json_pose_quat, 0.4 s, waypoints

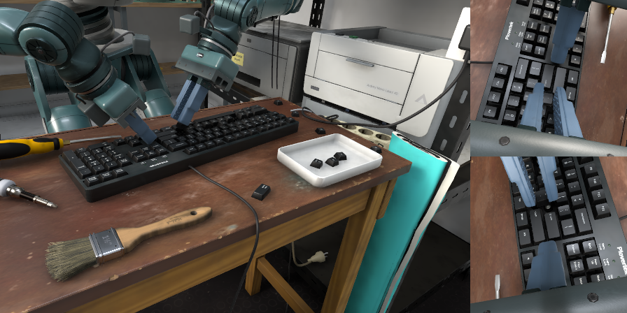R 443 -121 33, 1 57 -82, 100 -1 0, 0. L 449 -55 57, 2 -56 -83, -100 1 -4, 14. Base. Camera 921 -359 289, -64 60 -49, 65 75 7
{"right": {"position": [0.443, -0.121, 0.033], "rotation": [0.208, -0.678, -0.672, -0.213], "gripper": 0.000}, "left": {"position": [0.449, -0.055, 0.057], "rotation": [0.197, 0.668, -0.683, 0.219], "gripper": 0.014}, "base": [0.000, 0.000, 0.000]}

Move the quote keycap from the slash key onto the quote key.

{"right": {"position": [0.442, -0.121, 0.029], "rotation": [0.208, -0.679, -0.672, -0.210]}, "left": {"position": [0.454, -0.057, 0.053], "rotation": [0.199, 0.669, -0.683, 0.217], "gripper": 0.010}, "base": [0.000, 0.000, -0.001]}
